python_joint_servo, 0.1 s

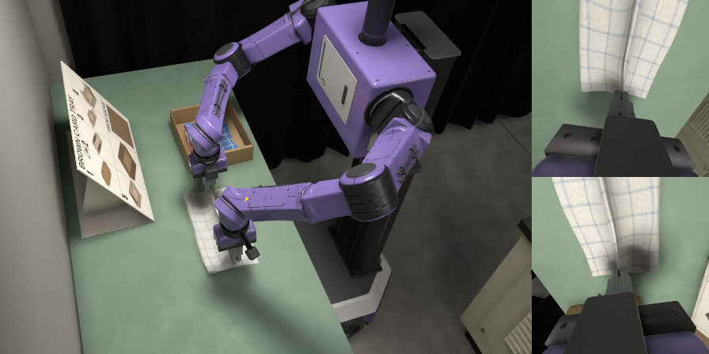R joints 58 12 108 86 -79 -120 17, 470 15 46, -4 0 -100, 100 0 -4, 2. L joints 116 45 36 106 -60 -63 -25, 467 254 45, -3 0 -100, -100 -1 3, 2. Torso joints 763. Base. Camera 699 940 1185, -26 -60 -75, -94 32 7
right.servo_j([1.007, 0.216, 1.890, 1.492, -1.387, -2.099, 0.299])
right.gripper.move(0.002)
left.servo_j([2.031, 0.780, 0.625, 1.857, -1.054, -1.095, -0.432])
left.gripper.move(0.002)
torso.move(0.763)
base.move(0.000, 0.000, 0.000)

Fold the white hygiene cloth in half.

right.servo_j([0.992, 0.228, 1.873, 1.520, -1.401, -2.084, 0.312])
right.gripper.move(0.003)
left.servo_j([2.029, 0.786, 0.607, 1.884, -1.090, -1.070, -0.415])
left.gripper.move(0.003)
